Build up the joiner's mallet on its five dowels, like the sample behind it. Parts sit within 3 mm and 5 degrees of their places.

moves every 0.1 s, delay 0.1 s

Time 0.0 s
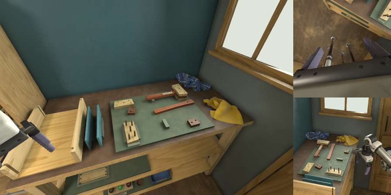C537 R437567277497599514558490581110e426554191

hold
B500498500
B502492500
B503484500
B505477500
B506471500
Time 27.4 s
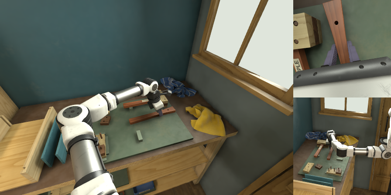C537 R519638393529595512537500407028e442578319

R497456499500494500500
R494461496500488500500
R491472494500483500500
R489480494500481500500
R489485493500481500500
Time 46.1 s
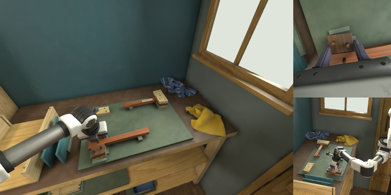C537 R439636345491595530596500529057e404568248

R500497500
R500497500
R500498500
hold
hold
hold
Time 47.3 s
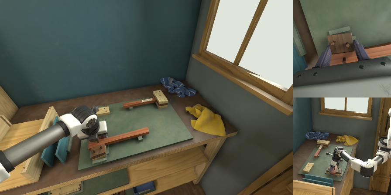C537 R439636346491595530596500529057e404568249

hold
R500501500
R500499500
R500498500
R500497500
R500497500
R500498500
hold
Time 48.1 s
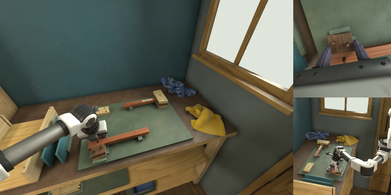C537 R439635345491595529596500530057e404568248

hold
hold
R500502500
R500504501499501500500
R500504501
R500503500
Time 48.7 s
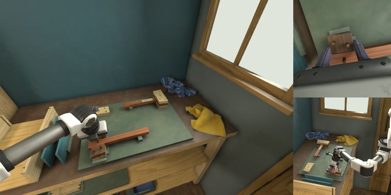C537 R439636346491595529596500529057e404568249

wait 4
R500500500
R500498500
R500497500
R500496500
R500498500501500500500
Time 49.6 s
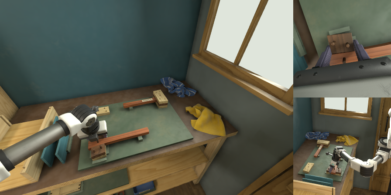C537 R439635345491595529596500529057e404568249

hold
hold
hold
R500501500
R500503501
R500504501499501500500
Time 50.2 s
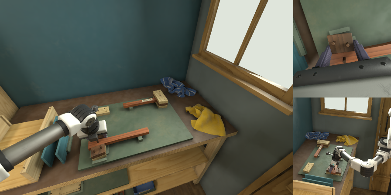C537 R439635346491595529596500529057e404568248

R500503501
hold
hold
R500502500501500500500
R500502500501499500500
R500500500
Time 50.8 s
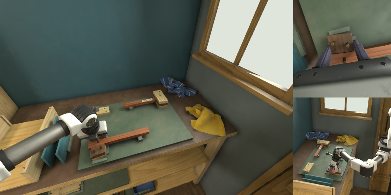C537 R439636346491595529596501528057e404568249

R500498500
R500497500
R500497500
hold
hold
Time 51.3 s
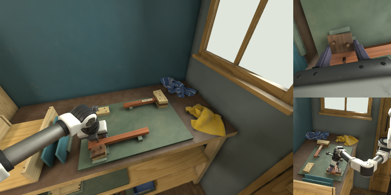C537 R439635346491595529596500529057e404568249

R500501500
R500503500500501500500
R500504501
R500503500
hold
R500502500
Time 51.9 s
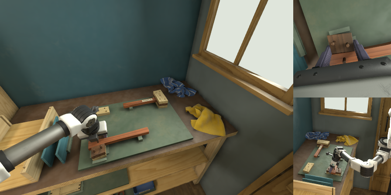C537 R439636346491595530596501528057e404568249

hold
hold
R500502500499500500515
hold
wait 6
R500491500
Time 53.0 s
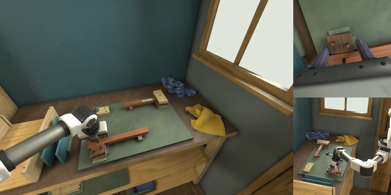C537 R439636346491595529596501528072e404568249

R500482502500499499500
R498477509500495499500
R496478518499490498508
R496485522499486498500
R496493521500483497500
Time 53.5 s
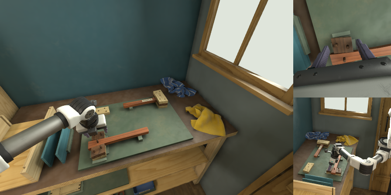C537 R439628349490596528594499535072e405564252

R496497520501482497500
R496498521502482497500
R496499521503482497500
R496499521503482496500
R496499521502482496500
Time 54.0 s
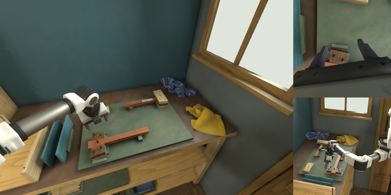C537 R437626360487596526578493563080e406564263

R497499521502482497500
R496500520501482498500
R496500520500482498500
R496500520499482499500
R496500519498482499500
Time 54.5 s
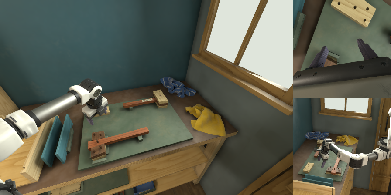C537 R435625371485596524553488584080e409564274

R496500518497482500500
R495500518496482501500
R495501517496482502500
R496501517496482503500
R496500517496483503500
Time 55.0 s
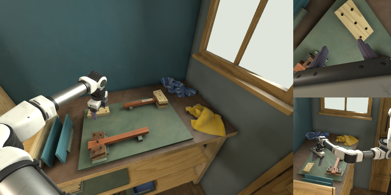C537 R432625381478597512522493597080e416563289

R495500517496483503500
R495501517497482504500
R495501518497482505500
R495501519498483505500
R495502520499485504500
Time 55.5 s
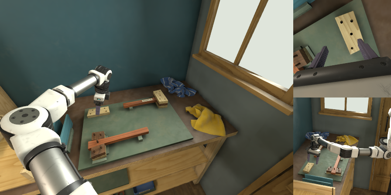C537 R430626390471596497490500599080e427564304

R495505517500490503500
R495508512501495502500
R496506507
hold
hold
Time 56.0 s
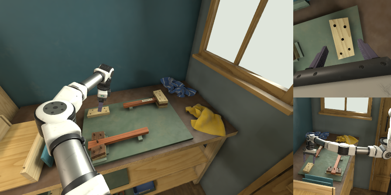C537 R428628398468594491474500596080e436568313

hold
R498507499
R496515499
R494522498
R493524498
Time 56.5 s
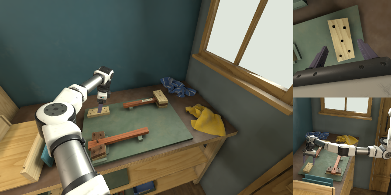C537 R427632398468595492474500597080e435569313

R493521498
R495517499
R497509500
R499503500
hold
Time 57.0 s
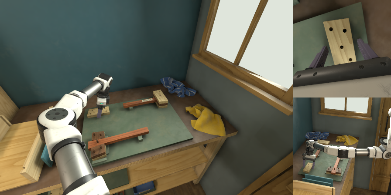C537 R424640397468595492474500597080e434574313

hold
R500500500499500500460
R500500500499500500460
R500500500500500500460
R500500500500500500460
R500500500500500500460
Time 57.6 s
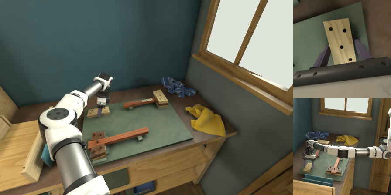C537 R424640397468594491474500597059e434574313

R500500500500500500490
R500500500500500500490
R500500500500500500490
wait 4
R500491500
R500481499
R501471497501505500500
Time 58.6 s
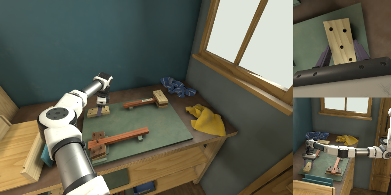C537 R424638397468594491474500597057e434573313

R503467494501510499500
R505470491501515499500
R506478488501517498500
R508485485502518498500
R508489484503517497500
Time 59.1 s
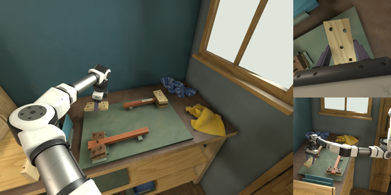C537 R426624392469595501497498600057e428564305

R510491483503517497500
R510493482503518497500e480498471
R510494481503518498500
R510496481504518498500
R510497480503518499500
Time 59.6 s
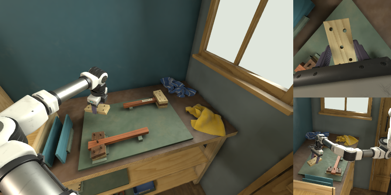C537 R431621383475595516529492595057e418561290

R511498479503518500500
R511498479502518501500
R510499479501518501500
R510499479500518502500
R511500478500517503500
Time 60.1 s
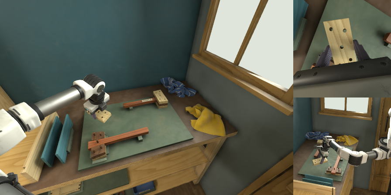C537 R437620372481594527558489580057e411560275

R510500477499517504500
R510500477498518504500
R510500478497518504500
R511501478497517504500
R511501477498517503500
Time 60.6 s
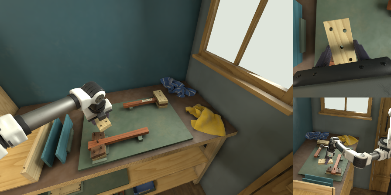C537 R442620360483594530581496558057e408559265

R511502476498518502500
R511503475498517502500
R512503476499515501500
R510504478499510500500
R508505482500505500500
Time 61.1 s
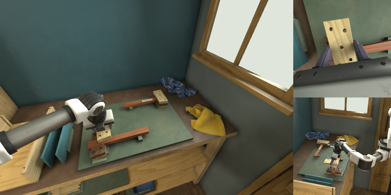C537 R448622347489594532595501532057e406559254

R505504490
R502502497
R500501500
hold
hold
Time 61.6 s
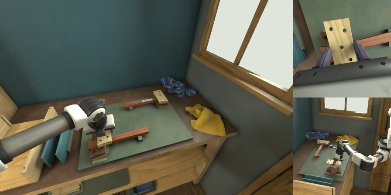C537 R450623344489594532596501529057e406559250

hold
R496500497
R491500493
R485501488
R483502487
R486504489
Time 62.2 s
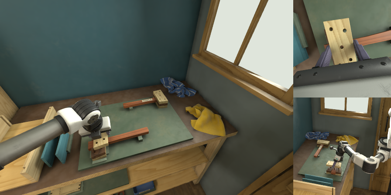C537 R445624340489594532596501529057e405560245

R491505493
R496503496
hold
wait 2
R499501501
R499503501499500501500
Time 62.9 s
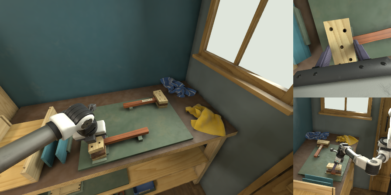C537 R442625338489594532596501529057e405561240

hold
R501502500500500500500
R500501499
R500501499
R499501499
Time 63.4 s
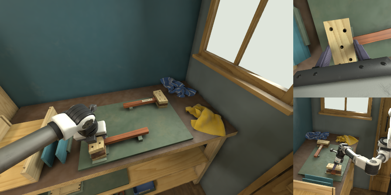C537 R442626338489594532596501529057e405562240

R499501500
R500502500
hold
hold
R500500500
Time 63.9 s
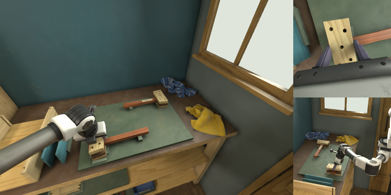C537 R442627338489594532596501529057e405562240

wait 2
R500503500
R500506500
R500507500
R500507500
R500506500
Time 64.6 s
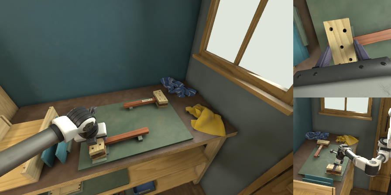C537 R442629338489594532596501529057e405563241

R500505500
hold
hold
R500501500500500500515
hold
hold
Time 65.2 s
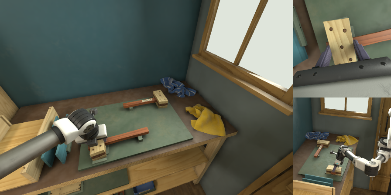C537 R442631338489594532596501529057e405564241

hold
hold
hold
R500488500
R502477501
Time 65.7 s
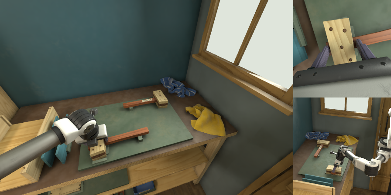C537 R442631338489594532596501529072e405564241

R509474508499501500500
R519480516499502500500
R530490525498503500500
R537497530498504500500
R540502533498505499500
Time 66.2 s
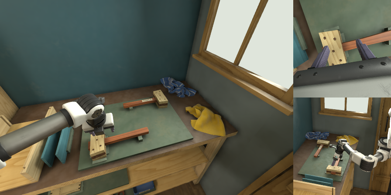C537 R451622346490595530597502526072e406558250

R539507531498505499500
R530520523498504499500
R520532513
R510531503500501500500
R505521497500501500500
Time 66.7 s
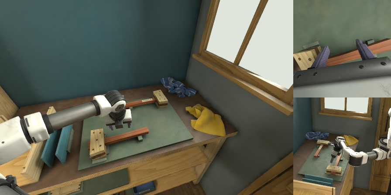C537 R466631357493596528598501520072e410561274

R502510494
R501504493
R501501494
R502500495
hold
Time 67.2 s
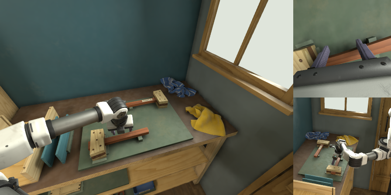C537 R468635354493596528598501519072e410563274

hold
hold
R500492500
R500484499
R500473498
